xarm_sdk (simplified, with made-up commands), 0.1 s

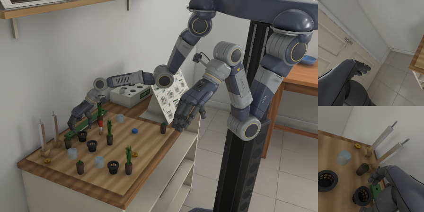R 552 -466 80, 0 0 -100, 99 -10 0, 58, tips 15 10 124, 24 83 125, 7 83 125, -10 41 66, -21 39 60. L 428 145 385, 0 0 -100, -100 0 0, 96, tips 15 12 123, 21 -106 124, 4 -106 125, -13 -107 122, -28 -104 102. Base. Camera 1003 730 835, -54 -71 -45, -81 59 5
right.set_servo_cartesian([552.0, -466.4, 79.6, -179.9, -0.2, 84.0])
right.set_gripper_position(514)
right.move_thumb(15.2, 10.1, 124.4)
right.move_index(23.9, 83.3, 125.5)
right.move_middle(6.6, 82.9, 125.5)
right.move_ring(-9.7, 40.5, 65.6)
right.move_little(-21.2, 39.4, 59.6)
left.set_servo_cartesian([428.3, 145.3, 384.5, 179.9, 0.0, -90.0])
left.set_gripper_position(850)
left.move_thumb(15.0, 12.0, 123.1)
left.move_index(21.1, -105.7, 124.2)
left.move_middle(4.0, -106.2, 125.3)
left.move_ring(-12.6, -106.9, 121.5)
left.move_little(-28.2, -104.4, 102.2)
base.move(0.0, 0.0, 0.0)

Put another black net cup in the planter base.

right.set_servo_cartesian([553.5, -466.6, 58.4, -180.0, -0.1, 84.0])
right.set_gripper_position(513)
right.move_thumb(15.4, 10.4, 124.4)
right.move_index(23.9, 82.8, 125.5)
right.move_middle(6.5, 83.0, 125.5)
right.move_ring(-9.8, 40.6, 65.5)
right.move_little(-21.6, 38.8, 59.3)
left.set_servo_cartesian([428.7, 145.2, 384.4, 179.9, 0.0, -90.0])
